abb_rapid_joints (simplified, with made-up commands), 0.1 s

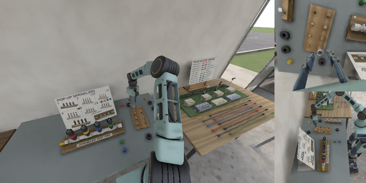R joints 28 51 33 84 -31 54 -10, 599 -70 128, 0 0 -100, -39 92 0, 50. Torso joints 406. Base. Camera 1 106 754, 74 -27 -62, -34 -94 0
MoveAbsJ [28.2,50.6,32.9,84.1,-30.9,54.2,-9.6], v10, fine, tool0;
g_MoveTo 50.0;
Set_torso [406.1];
Set_base [0.0,0.0,0.0];

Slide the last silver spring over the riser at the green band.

MoveAbsJ [28.0,50.9,32.8,84.0,-31.0,54.0,-9.5], v20, fine, tool0;
Set_base [-0.1,-0.1,0.0];
